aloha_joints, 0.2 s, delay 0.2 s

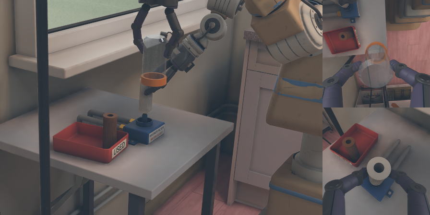R joints 110 -9 -117 95 -40 -25 -117, 454 96 140, 54 43 -72, 63 -77 1, 27, tips 0 -19 145, 0 24 146. L joints 150 31 -122 113 -73 45 165, 339 257 297, 0 0 -100, -100 0 0, 46, tips 0 31 145, 0 -31 146. Torso joints 477. Base. Camera -257 1225 585, 48 -81 -35, -85 -53 6
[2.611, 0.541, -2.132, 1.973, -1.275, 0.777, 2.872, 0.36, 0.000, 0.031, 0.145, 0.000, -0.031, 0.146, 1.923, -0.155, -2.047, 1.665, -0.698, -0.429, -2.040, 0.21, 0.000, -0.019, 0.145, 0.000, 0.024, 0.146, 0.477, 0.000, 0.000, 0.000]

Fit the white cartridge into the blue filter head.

[2.611, 0.540, -2.133, 1.972, -1.275, 0.777, 2.871, 0.24, 0.000, -0.014, 0.122, 0.000, 0.029, 0.106, 1.871, -0.169, -2.084, 1.644, -0.663, -0.467, -2.064, 0.10, 0.000, 0.020, 0.120, 0.000, -0.034, 0.101, 0.477, 0.000, 0.000, 0.000]
